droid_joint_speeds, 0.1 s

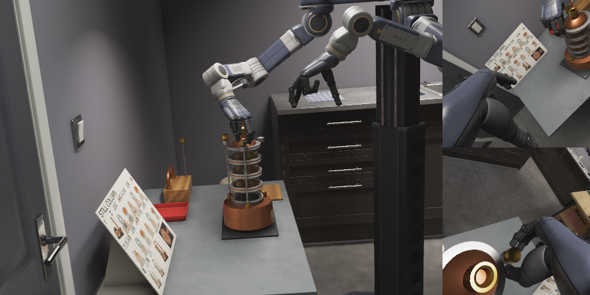R joints 38 56 -71 70 86 -79 -68, 514 -125 332, 0 -1 -100, -1 100 -1, 31, tips 15 24 124, 24 70 125, 6 69 125, -10 40 66, -22 39 60. L joints 59 71 -67 92 85 -79 -23, 514 228 491, 0 0 -100, -64 77 0, 96, tips 15 12 123, 24 -106 124, 6 -106 125, -10 -41 66, -21 -39 60. Torso joints 809. Base. Camera 1533 1309 753, -53 -81 -24, -83 56 -8

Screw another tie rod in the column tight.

[-0.45, 0.25, 0.05, -0.66, 0.25, -0.59, -1.13, 0.76, 0.000, 0.000, 0.000, 0.000, -0.009, 0.000, 0.000, -0.009, 0.000, 0.000, 0.000, 0.000, 0.000, 0.000, 0.000, 0.01, 0.01, 0.00, 0.03, 0.00, 0.00, 0.03, 0.00, 0.000, 0.000, 0.000, 0.000, 0.000, 0.000, 0.000, 0.000, 0.000, 0.000, 0.000, 0.000, 0.000, 0.000, 0.000, -0.002, 0.000, 0.000, 0.00]
